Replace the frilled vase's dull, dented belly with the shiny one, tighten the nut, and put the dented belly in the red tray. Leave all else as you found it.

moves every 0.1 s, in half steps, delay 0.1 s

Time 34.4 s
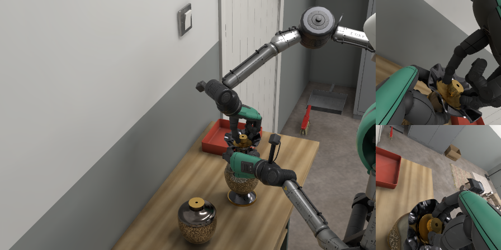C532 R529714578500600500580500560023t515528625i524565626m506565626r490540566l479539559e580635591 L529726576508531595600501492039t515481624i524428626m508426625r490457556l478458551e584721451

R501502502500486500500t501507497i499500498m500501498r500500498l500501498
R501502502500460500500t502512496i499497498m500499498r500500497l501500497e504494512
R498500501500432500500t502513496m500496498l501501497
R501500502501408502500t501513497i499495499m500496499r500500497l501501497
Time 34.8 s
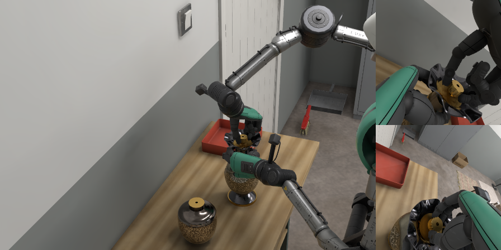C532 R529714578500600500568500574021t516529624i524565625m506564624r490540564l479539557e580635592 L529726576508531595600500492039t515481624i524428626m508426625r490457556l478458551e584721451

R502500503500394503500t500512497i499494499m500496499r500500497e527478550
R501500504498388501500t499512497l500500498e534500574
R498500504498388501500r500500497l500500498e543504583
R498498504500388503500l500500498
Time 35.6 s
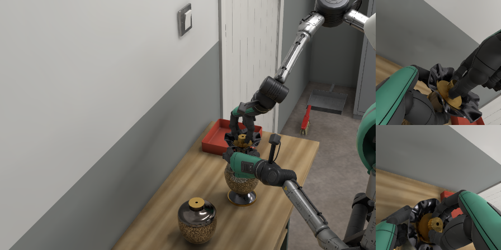C532 R529714578501600500429500571020t515529624i524564625m506563624r490541558l478541552e596629615 L529726576508530595600501492039t515481624i524428626m508426625r490457556l478458551e584721451

R500498503500390503500
R498498501498392501500e567522558
R497498502498400501500t499512496m500496498r500502499
R497498502497416502500
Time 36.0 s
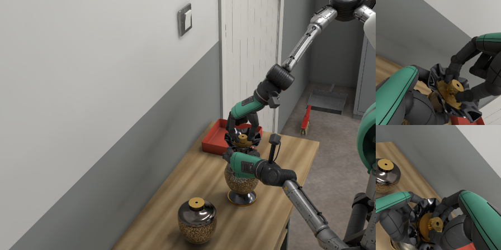C532 R529715578501600501400501502020t515530624i524565625m506564624r490542556l478542551e609629628 L529726576508531595600501492039t515481624i524428626m508426625r490457556l478458551e584721451

R498496501497430502500
R497496502498436501500
R497496502500436503500e511554522
R497496502500434503500
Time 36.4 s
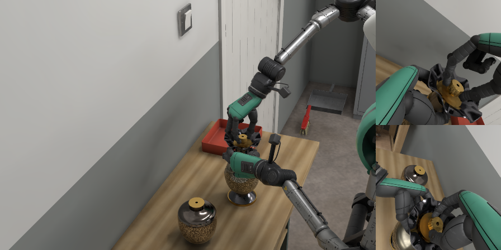C532 R529715578501600500411501454020t515530624i524565625m506564624r490543556l478542551e614631631 L529726576508531595600500492039t515481624i524428626m508426625r490457556l478458551e584721451

R498496504498434501500
R498496501498424501500t499512497m500494498
R497496500501410502500
R497496500500398503500e447546472
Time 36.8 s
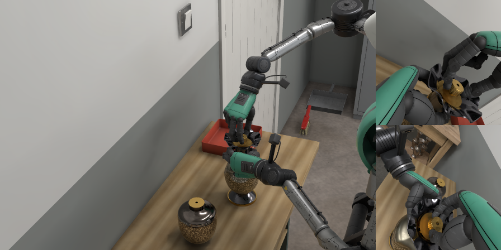C532 R529715578500600500445500417019t515530624i524565625m506564624r490543556l478542551e614645634 L529726577508531595600501492039t515481624i524428626m508426625r490457556l478458551e584721451

R500496500498392501500
R500498500500390500500
R500498497500388500500e418514429
R500498497500386500500
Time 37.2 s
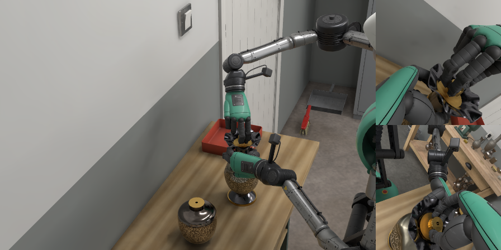C532 R529715578499600500517500401019t515531624i524565625m506564625r490543556l478542551e602653626 L529726577508531595600500492039t515481624i524428626m508426625r490457556l478458551e584721451

R502498499501386502500
R502500499501388502500m500493497e436496413
R503500498503388500500
R502500499503396500500
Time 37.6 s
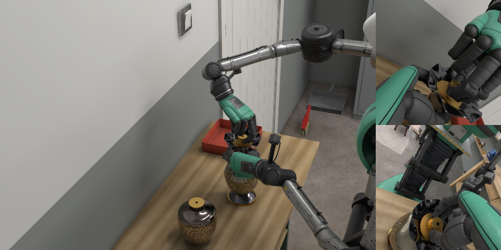C532 R529714578499600499582500442019t514530624i524564625m506564624r490543556l478542551e587654610 L529726577508531595600500492039t515481624i524428626m508426625r490457556l478458551e584721451

R502500499503412500500
R503500500503438500500e483488470
R503500500503468500500
hold
